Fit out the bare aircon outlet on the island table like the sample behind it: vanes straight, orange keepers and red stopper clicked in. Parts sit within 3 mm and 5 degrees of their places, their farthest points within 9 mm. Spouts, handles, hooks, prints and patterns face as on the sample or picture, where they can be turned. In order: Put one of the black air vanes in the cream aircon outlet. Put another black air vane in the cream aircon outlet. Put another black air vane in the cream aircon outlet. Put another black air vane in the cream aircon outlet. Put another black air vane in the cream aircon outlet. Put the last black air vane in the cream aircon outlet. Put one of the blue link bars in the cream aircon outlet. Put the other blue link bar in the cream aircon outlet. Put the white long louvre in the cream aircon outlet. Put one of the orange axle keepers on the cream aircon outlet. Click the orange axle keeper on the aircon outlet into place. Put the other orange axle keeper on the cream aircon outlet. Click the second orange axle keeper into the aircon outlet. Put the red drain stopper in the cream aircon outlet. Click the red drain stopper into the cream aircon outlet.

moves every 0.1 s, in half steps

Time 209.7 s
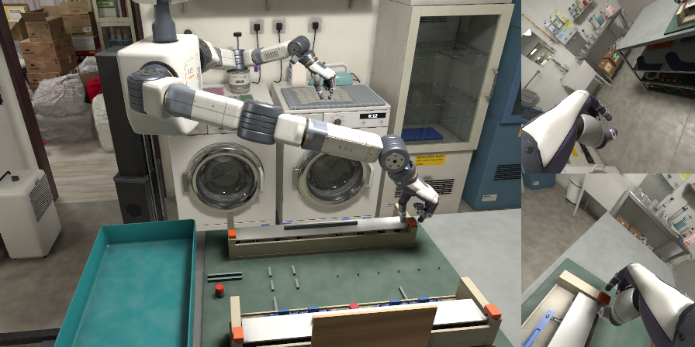C529 R595656470493600500600507507018t515523625i516570625m506543573r491540563l479539557e496588474 L562627643511599499411511545007t515469624i515438625m506457574r490460566l478461559e470604700

R500486500m500500501r500500502l500500502e501482498
R495474496l500500502
R483466493498498499500r499500502
R461472484499496498500
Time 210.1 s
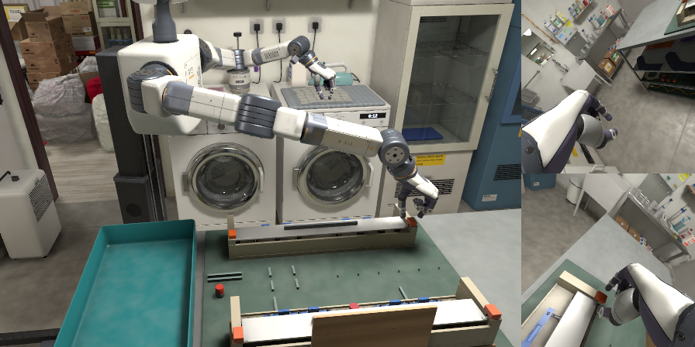C529 R594652469493600500599507507018t515523625i516570625m506543574r490540565l479539559e494584471 L562627643511599499411511545007t515469624i515438625m506457574r490460566l478461559e470604700

R432486475499492498500
R406500465501490498500
R391506460501490498500
R383508460501488496500e397470406
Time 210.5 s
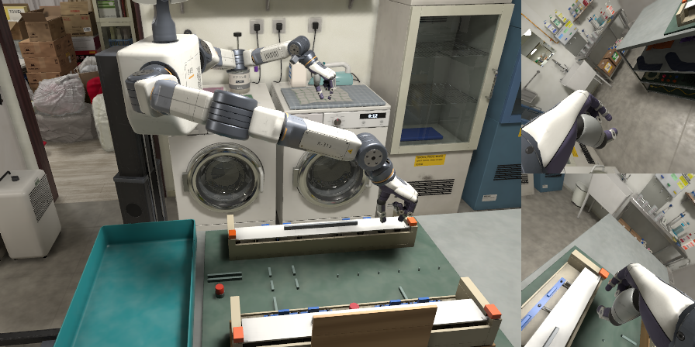C529 R580651463495600498599505512018t515523625i516570625m506543574r490540566l479539560e480576453 L562627643511599499411511545007t515469624i515438625m506457574r490460566l478461559e470604700

R380508461501488496500e393474417
R378508461501488496500e385494423
R379508459501488498500e379512432
R379506457499488498500
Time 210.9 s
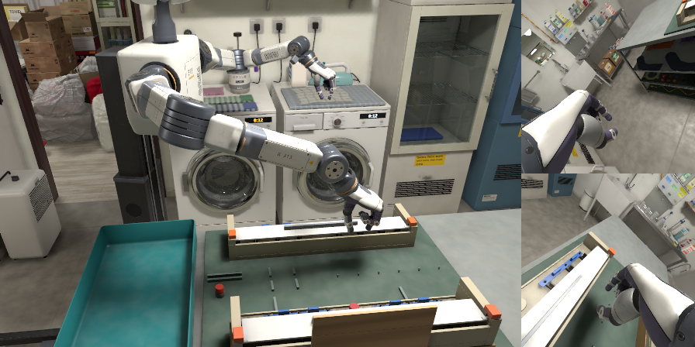C529 R554653454498600498598502521018t515523625i516570625m506543574r490540566l479539560e459574438 L562627643511599499411511545007t515469624i515438625m506457574r490460566l478461559e470605700

R381506457499488498500
R383506458499488498500
R381508457501488498500
R381508457499488498500e374522480
